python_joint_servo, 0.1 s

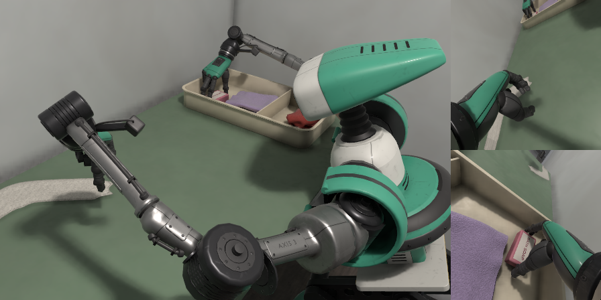R joints 121 56 -82 48 122 -92 -76, 654 -417 32, 1 2 -100, 32 95 3, 95, tips 15 -8 124, 24 102 126, 6 102 126, -10 41 63, -21 40 56. L joints 131 60 -77 75 119 -91 -43, 614 300 146, -1 -2 -100, -40 92 -1, 36, tips 15 -21 124, 24 -72 125, 6 -73 125, -10 -41 66, -21 -39 60. Torso joints 44. Base. Camera 170 861 644, 27 -81 -52, -93 -36 6
right.servo_j([2.118, 0.984, -1.434, 0.841, 2.124, -1.613, -1.319])
right.gripper.move(0.095)
right.move_thumb(0.015, -0.008, 0.124)
right.move_index(0.024, 0.102, 0.126)
right.move_middle(0.006, 0.102, 0.126)
right.move_ring(-0.010, 0.041, 0.063)
right.move_little(-0.021, 0.040, 0.056)
left.servo_j([2.278, 1.041, -1.344, 1.305, 2.083, -1.584, -0.753])
left.gripper.move(0.036)
left.move_thumb(0.015, -0.021, 0.124)
left.move_index(0.024, -0.072, 0.125)
left.move_middle(0.006, -0.073, 0.125)
left.move_ring(-0.010, -0.041, 0.066)
left.move_little(-0.021, -0.039, 0.060)
torso.move(0.044)
base.move(0.000, 0.000, 0.000)

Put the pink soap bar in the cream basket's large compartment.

right.servo_j([2.167, 0.956, -1.416, 0.796, 2.102, -1.670, -1.300])
right.move_ring(-0.010, 0.041, 0.065)
right.move_little(-0.021, 0.040, 0.058)
left.servo_j([2.278, 1.042, -1.344, 1.306, 2.083, -1.584, -0.754])
left.gripper.move(0.037)
left.move_little(-0.022, -0.039, 0.059)
base.move(0.000, 0.000, 0.001)
